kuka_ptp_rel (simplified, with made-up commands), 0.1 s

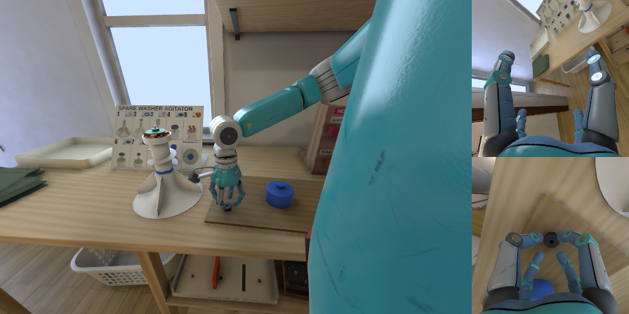R joints 34 70 -63 111 -116 69 -55, 352 -369 47, 1 -1 -100, 26 -96 1, 35, tips 0 -24 123, 24 0 123, 0 24 123, -24 0 123. L joints -1 100 22 143 -94 37 -69, 383 254 457, 70 -53 -48, -66 -74 -15, 126, tips 0 73 123, 73 0 123, 0 -73 123, -73 0 123. Torso joints 544. Base. Head -57 26. Camera 127 -77 369, 50 -75 -43, -83 -55 0

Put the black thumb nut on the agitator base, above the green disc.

R: PTP_REL {A1 0.07, A2 -0.16, A3 0.01, A4 -0.37, A5 0.35, A6 0.09, A7 -0.11}
L: PTP_REL {A1 0.03, A2 0.09, A3 -0.07, A4 -0.02, A5 -0.01, A6 -0.09, A7 0.03}
